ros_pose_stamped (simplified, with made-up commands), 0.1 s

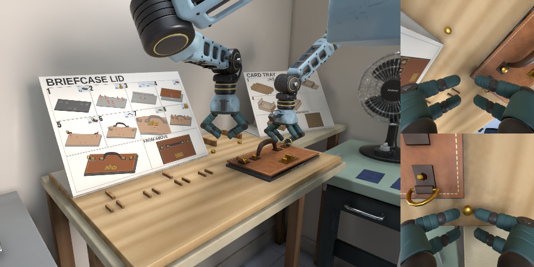R 375 -196 17, 0 0 -100, 100 0 0, 20, tips 19 -18 109, 19 18 109, -19 18 109, -19 -18 109. L 390 99 94, 0 0 -100, -78 -62 0, 19, tips 19 18 109, 19 -18 109, -19 -18 109, -19 18 109. Base. Camera -135 660 314, 72 -64 -26, -67 -75 -1
right_pose: {position: {x: 0.3752, y: -0.1964, z: 0.0170}, orientation: {x: -0.707, y: -0.708, z: -0.002, w: 0.001}}
right_gripper: {position: 0.0196}
right_thumb: {thumb_x: 0.0186, thumb_y: -0.0176, thumb_z: 0.1093}
right_index: {index_x: 0.0186, index_y: 0.0182, index_z: 0.1092}
right_middle: {middle_x: -0.0186, middle_y: 0.0183, middle_z: 0.1091}
right_ring: {ring_x: -0.0186, ring_y: -0.0184, ring_z: 0.1092}
left_pose: {position: {x: 0.3901, y: 0.0990, z: 0.0936}, orientation: {x: -0.901, y: 0.435, z: 0.000, w: 0.001}}
left_gripper: {position: 0.0191}
left_thumb: {thumb_x: 0.0186, thumb_y: 0.0177, thumb_z: 0.1086}
left_index: {index_x: 0.0186, index_y: -0.0176, index_z: 0.1086}
left_middle: {middle_x: -0.0186, middle_y: -0.0175, middle_z: 0.1089}
left_ring: {ring_x: -0.0186, ring_y: 0.0178, ring_z: 0.1091}
base: {forward: 0.0000, left: 0.0000, turn_left: 0.000}

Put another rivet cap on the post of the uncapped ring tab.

right_pose: {position: {x: 0.3758, y: -0.1968, z: 0.0106}, orientation: {x: -0.707, y: -0.707, z: -0.002, w: 0.000}}
right_gripper: {position: 0.0191}
right_thumb: {thumb_x: 0.0186, thumb_y: -0.0176, thumb_z: 0.1094}
right_index: {index_x: 0.0186, index_y: 0.0177, index_z: 0.1087}
right_middle: {middle_x: -0.0186, middle_y: 0.0182, middle_z: 0.1092}
right_ring: {ring_x: -0.0186, ring_y: -0.0183, ring_z: 0.1093}
left_pose: {position: {x: 0.3901, y: 0.0991, z: 0.0936}, orientation: {x: -0.901, y: 0.435, z: 0.000, w: 0.001}}
left_gripper: {position: 0.0195}
left_index: {index_x: 0.0186, index_y: -0.0178, index_z: 0.1087}
left_middle: {middle_x: -0.0186, middle_y: -0.0178, middle_z: 0.1090}
left_ring: {ring_x: -0.0186, ring_y: 0.0176, ring_z: 0.1090}
